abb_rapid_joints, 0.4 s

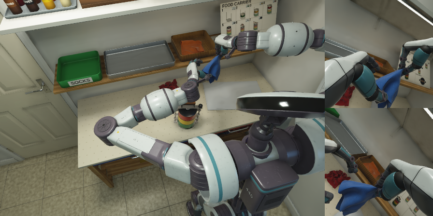R joints 140 51 -106 126 63 -72 62, 646 -135 1325, 29 -17 -94, 93 28 24, 0, tips 17 41 154, 30 57 153, 6 63 155. L joints 84 50 -70 139 16 -62 130, 600 -33 1265, 36 -81 -46, -93 -28 -24, 80, tips 21 -8 154, 30 -108 154, 6 -108 154. Torso joints 531. Base. Camera -142 396 2036, 57 -13 -81, -25 -97 -2
T_ROB_R: MoveAbsJ [140.0,50.7,-106.1,126.5,62.7,-71.8,62.2], vmax, fine, tool0;
T_ROB_R: g_MoveTo 0.0;
T_ROB_R: Set_thumb [17.0,41.4,154.1];
T_ROB_R: Set_index [29.6,57.5,153.0];
T_ROB_R: Set_middle [5.6,63.0,154.8];
T_ROB_L: MoveAbsJ [83.9,49.6,-70.2,139.3,15.6,-62.4,129.5], vmax, fine, tool0;
T_ROB_L: g_MoveTo 80.0;
T_ROB_L: Set_thumb [21.4,-7.7,153.6];
T_ROB_L: Set_index [30.3,-107.9,154.4];
T_ROB_L: Set_middle [5.7,-108.3,154.5];
Set_torso [530.5];
Set_base [0.0,0.0,0.0];

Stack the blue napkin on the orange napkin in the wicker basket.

T_ROB_R: Set_thumb [24.2,74.4,142.2];
T_ROB_R: Set_index [28.0,43.2,146.4];
T_ROB_R: Set_middle [6.5,53.8,150.1];
T_ROB_L: MoveAbsJ [83.6,48.8,-70.4,138.8,15.0,-62.5,129.4], vmax, fine, tool0;
T_ROB_L: g_MoveTo 74.7;
T_ROB_L: Set_thumb [21.4,-10.7,153.5];
T_ROB_L: Set_index [30.3,-105.0,154.4];
T_ROB_L: Set_middle [5.7,-107.3,154.5];
Set_base [-0.1,0.0,0.0];
